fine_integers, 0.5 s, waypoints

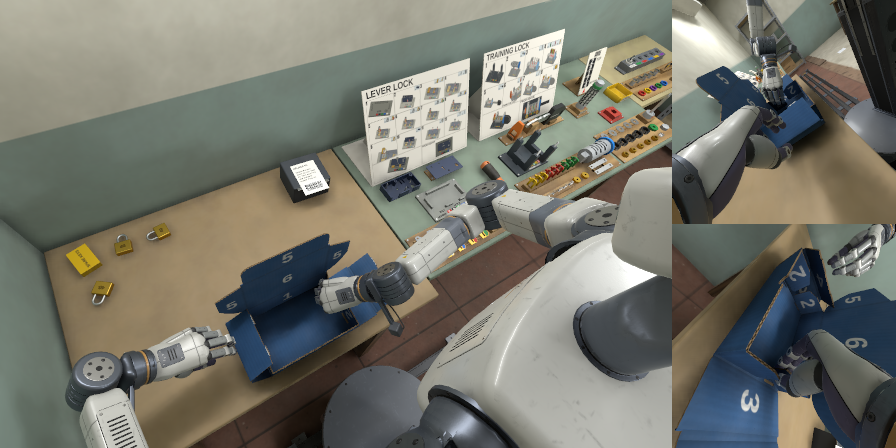R 382 9 39, 41 -21 -89, 33 94 -7, 0, tips 15 39 124, 21 52 126, 4 50 125, -12 49 120, -27 48 109. L 428 315 101, -7 -32 -95, 22 92 -32, 31, tips 17 -47 122, 21 -93 126, 4 -93 125, -12 -57 99, -23 -51 88. Base. Camera 197 306 934, 32 -43 -84, -67 -73 12
38250,929,3935,4290,26427,-1995,0,1461,3859,12386,2145,5175,12576,437,5021,12472,-1191,4868,12013,-2727,4768,10921,42803,31476,10148,-3644,-30455,5062,3135,1677,-4696,12172,2124,-9326,12557,434,-9335,12537,-1160,-5666,9939,-2303,-5121,8845,0,0,0

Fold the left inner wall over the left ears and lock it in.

38253,957,3722,4242,26474,-2038,40,1258,6152,11390,1905,3267,11639,449,4805,12371,-1187,4797,11931,-2723,4765,10921,40780,26831,6628,-3232,-29645,7989,3069,1681,-4699,12175,2130,-9319,12560,431,-9314,12536,-1161,-7221,10812,-2222,-5453,9433,-1,-4,-4
